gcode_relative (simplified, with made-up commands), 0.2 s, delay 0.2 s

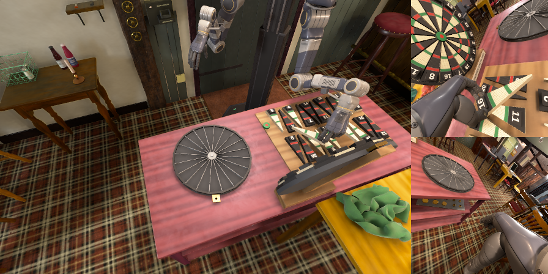R 335 -266 185, 0 0 -100, 100 0 0, 96, tips 15 -12 123, 21 106 124, 4 106 125, -13 107 122, -28 104 102. L 458 462 103, 0 0 -100, -100 1 0, 26, tips 15 -26 124, 24 -67 125, 6 -67 125, -10 -43 56, -22 -42 51. Base. Camera 1195 283 887, -49 -31 -82, -50 87 -3

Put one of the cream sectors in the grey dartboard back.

T1 G91 G1 X0.0 Y-0.3 Z-0.1
T2 G91 G1 X13.9 Y-36.8 Z0.3 A-0.3 B0.0 C7.4 S11.5
